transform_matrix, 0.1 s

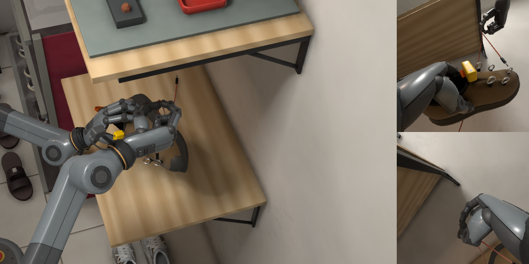R 624 -186 464, 49 87 -1, 87 -50 -1, 0, tips 18 37 107, 24 49 109, 6 45 63, -14 43 56. L 605 -40 195, 94 -31 -11, -17 -18 -97, 58, tips 17 -9 124, 27 -82 125, 6 -86 125, -16 -88 121. Camera 323 -1005 1558, 25 53 -81, 93 -36 5
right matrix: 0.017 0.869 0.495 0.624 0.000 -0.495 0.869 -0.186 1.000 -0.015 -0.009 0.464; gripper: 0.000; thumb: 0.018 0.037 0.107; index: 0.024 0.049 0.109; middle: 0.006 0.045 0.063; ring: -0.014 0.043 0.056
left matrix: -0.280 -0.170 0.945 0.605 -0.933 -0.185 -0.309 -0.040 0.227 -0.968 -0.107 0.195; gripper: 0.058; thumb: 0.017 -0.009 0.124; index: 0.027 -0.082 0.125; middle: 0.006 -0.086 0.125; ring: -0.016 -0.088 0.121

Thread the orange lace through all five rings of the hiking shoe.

right matrix: 0.017 0.869 0.495 0.623 0.000 -0.495 0.869 -0.185 1.000 -0.014 -0.009 0.461; thumb: 0.019 0.045 0.104; index: 0.024 0.041 0.103; ring: -0.013 0.042 0.057
left matrix: -0.281 -0.165 0.945 0.604 -0.932 -0.188 -0.310 -0.040 0.229 -0.968 -0.101 0.196; gripper: 0.043; thumb: 0.023 -0.060 0.108; index: 0.027 -0.054 0.119; middle: 0.006 -0.071 0.122; ring: -0.022 -0.081 0.121
